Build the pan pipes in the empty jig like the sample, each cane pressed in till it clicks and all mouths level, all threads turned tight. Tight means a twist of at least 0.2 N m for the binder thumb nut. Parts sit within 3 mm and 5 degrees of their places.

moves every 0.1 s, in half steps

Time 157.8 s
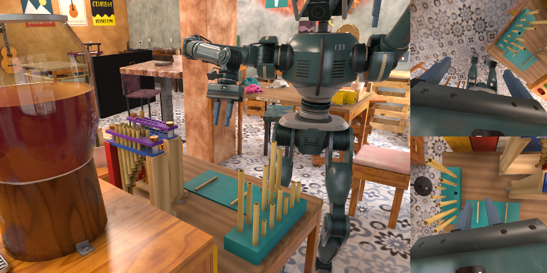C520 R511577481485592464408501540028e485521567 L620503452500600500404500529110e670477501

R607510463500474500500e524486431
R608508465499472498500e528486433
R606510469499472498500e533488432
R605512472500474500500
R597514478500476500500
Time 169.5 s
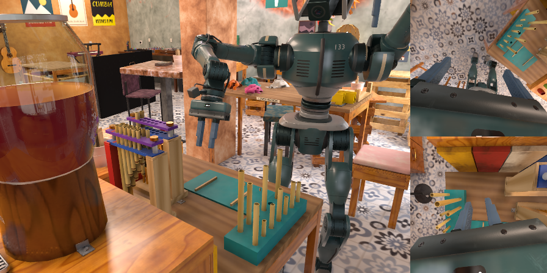C520 R498584449486593466409502542028e496521542 L620503452500600500404500529110e670476501

R588514434498480501500
R586516438498480501500
R581520445500480500500e552512446
R557524462500488500500
R532526480500494500500
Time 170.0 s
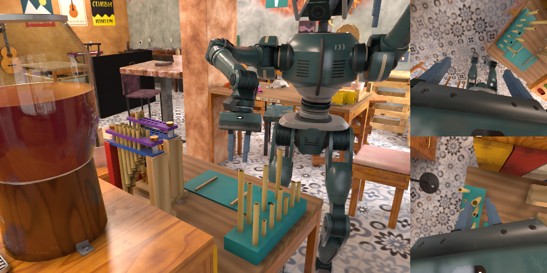C520 R518588436492593464404502527028e509524527 L620503452500600500404500529110e670476501

R510518493
R502506499499498498500
hold
hold
R500510500
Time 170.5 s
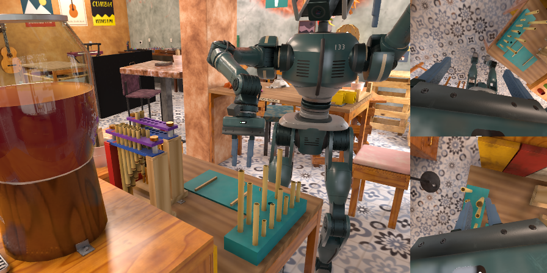C520 R521591434493593464403502525028e510525526 L620503452499600500404500529110e670476501

R500520500
R500524500
R500522500
R500514500
R500506500
